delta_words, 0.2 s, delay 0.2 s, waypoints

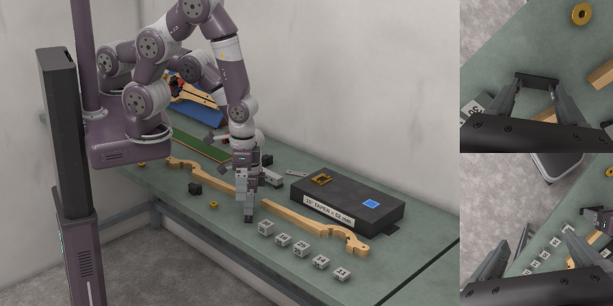R 31 736 1294, -1 100 0, 3 0 100, 94. L 61 920 1499, -1 100 1, 10 0 100, 61. Base. Camera 961, 0 44 90, 100 0 0

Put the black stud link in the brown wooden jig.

R right 0 tipaway 0 L up 27 near 1 tipaway 0 close 10 B500500500
